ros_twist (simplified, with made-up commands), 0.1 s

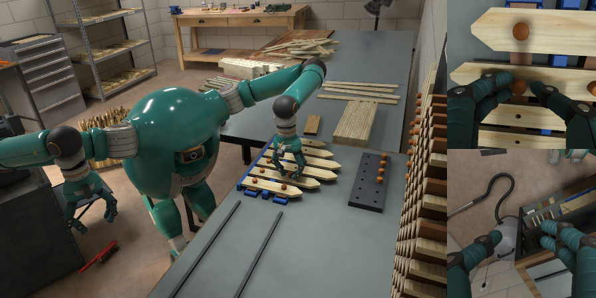R 333 -412 145, 0 0 -100, -4 100 0, 48, tips 0 -33 145, 12 32 147, -12 32 146. L 451 177 64, 6 3 -100, -91 -41 -6, 22, tips 0 20 145, 12 -19 146, -12 -19 146. Base. Camera 1058 -492 691, -71 49 -50, 61 79 -9

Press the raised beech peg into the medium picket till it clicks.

right_twist: {linear: {x: 0.000, y: 0.000, z: 0.000}, angular: {x: 0.00, y: 0.00, z: 0.00}}
right_gripper: {position: 0.048}
right_thumb: {thumb_x: 0.000, thumb_y: 0.000, thumb_z: 0.000}
right_index: {index_x: 0.000, index_y: 0.000, index_z: 0.000}
right_middle: {middle_x: 0.000, middle_y: 0.000, middle_z: 0.000}
left_twist: {linear: {x: 0.014, y: 0.010, z: 0.079}, angular: {x: -0.02, y: 0.20, z: 0.00}}
left_gripper: {position: 0.022}
left_thumb: {thumb_x: 0.000, thumb_y: 0.000, thumb_z: 0.000}
left_index: {index_x: 0.000, index_y: 0.000, index_z: 0.000}
left_middle: {middle_x: 0.000, middle_y: 0.000, middle_z: 0.000}
cmd_vel: {linear: {x: 0.000, y: 0.000}, angular: {z: 0.00}}
